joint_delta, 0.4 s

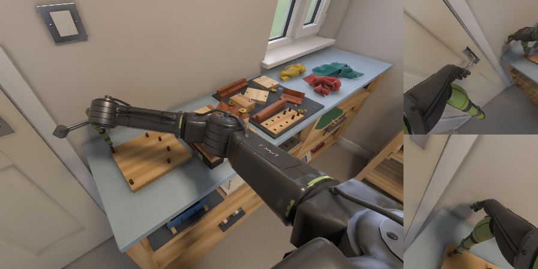R joints 75 4 -75 64 29 -59 55, 676 60 85, 29 5 -96, 94 20 29, 96, tips 15 -12 123, 24 106 124, 7 106 125, -10 40 66, -21 39 59. L joints 109 65 -72 102 83 -93 36, 480 329 318, 0 0 -100, -100 0 0, 96, tips 15 12 123, 21 -106 124, 4 -106 125, -13 -107 122, -28 -104 102. Torso joints 340. Base. Camera 97 -35 514, 65 -33 -69, -45 -89 0

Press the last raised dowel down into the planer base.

R496500499498496505501500t500500500m500500500r500500500l500500500 B500500500
